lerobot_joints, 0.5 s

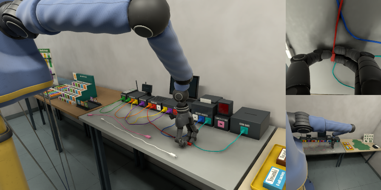R joints 42 86 -79 98 -56 -14 112, 451 -764 2, -3 -11 -99, 98 -21 0, 5, tips 0 -15 157, 15 11 158, -15 14 160. Torso joints 883. Base. Camera -368 -1119 570, 77 56 -31, 57 -82 -9
{"j1.pos": 41.9, "j2.pos": 86.1, "j3.pos": -79.1, "j4.pos": 98.2, "j5.pos": -56.2, "j6.pos": -14.4, "j7.pos": 111.8, "grip.pos": 3, "thumb_x.pos": 0.0, "thumb_y.pos": -15.2, "thumb_z.pos": 157.3, "index_x.pos": 15.2, "index_y.pos": 10.6, "index_z.pos": 157.9, "middle_x.pos": -15.2, "middle_y.pos": 13.7, "middle_z.pos": 159.5, "t1.pos": 883.3, "forward.pos": 0.0, "left.pos": 0.0, "turn_left.pos": 0.0}

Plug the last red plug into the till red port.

{"j1.pos": 42.4, "j2.pos": 86.6, "j3.pos": -78.5, "j4.pos": 99.1, "j5.pos": -57.4, "j6.pos": -14.5, "j7.pos": 112.0, "grip.pos": 0, "thumb_x.pos": 0.0, "thumb_y.pos": 3.3, "thumb_z.pos": 146.3, "index_x.pos": 15.2, "index_y.pos": -3.3, "index_z.pos": 151.1, "middle_x.pos": -15.2, "middle_y.pos": -3.1, "middle_z.pos": 150.6, "t1.pos": 883.3, "forward.pos": -0.1, "left.pos": 0.0, "turn_left.pos": 0.0}
